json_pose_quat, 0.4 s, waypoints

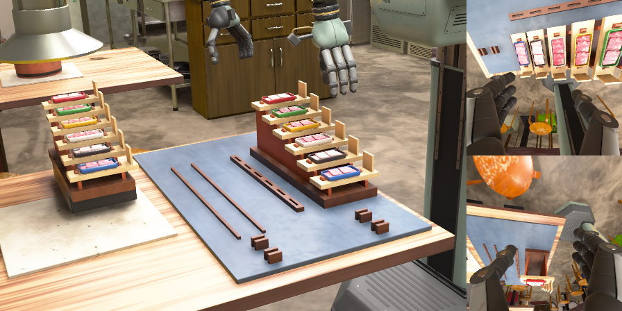R 450 -388 233, -6 25 -97, -97 -23 0, 95, tips 0 -57 146, 23 56 147, 0 56 147, -23 56 147. L 412 133 255, -10 6 -99, -21 -98 -4, 94, tips 0 56 145, 23 -55 147, 0 -55 147, -23 -55 147. Base. Camera 1160 1335 616, -35 -87 -35, -92 39 -5
{"right": {"position": [0.450, -0.388, 0.233], "rotation": [0.083, -0.777, 0.616, 0.102], "gripper": 0.095, "thumb": [0.000, -0.057, 0.146], "index": [0.023, 0.056, 0.147], "middle": [0.000, 0.056, 0.147], "ring": [-0.023, 0.056, 0.147]}, "left": {"position": [0.412, 0.133, 0.255], "rotation": [0.026, -0.993, 0.105, 0.053], "gripper": 0.094, "thumb": [0.000, 0.056, 0.145], "index": [0.023, -0.055, 0.147], "middle": [0.000, -0.055, 0.147], "ring": [-0.023, -0.055, 0.147]}, "base": [0.000, 0.000, 0.000]}

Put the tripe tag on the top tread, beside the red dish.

{"right": {"position": [0.449, -0.388, 0.233], "gripper": 0.126, "thumb": [0.000, -0.074, 0.146], "index": [0.023, 0.070, 0.148], "middle": [0.000, 0.074, 0.147], "ring": [-0.023, 0.071, 0.147]}, "left": {"position": [0.428, 0.221, 0.249], "rotation": [0.001, -0.984, -0.159, 0.079], "gripper": 0.126, "thumb": [0.000, 0.075, 0.145], "index": [0.023, -0.074, 0.146], "middle": [0.000, -0.071, 0.147], "ring": [-0.023, -0.071, 0.147]}, "base": [0.001, 0.001, 0.000]}
